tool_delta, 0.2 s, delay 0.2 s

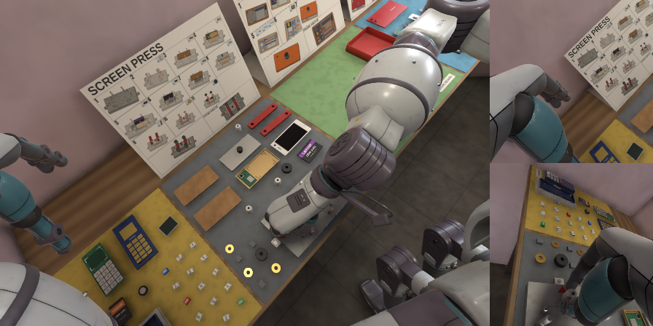R 39 601 147, -4 100 0, -95 -4 -32, 3, tips 22 41 153, 25 74 155, 9 55 79. L -314 322 130, 0 100 0, 43 0 -90, 119, tips 21 14 152, 30 -130 154, 6 -130 154. Camera 648, -9 88 47, 99 10 0

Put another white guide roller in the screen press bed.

R500500510500500500497t501508498i500492497m500500500 L500500500
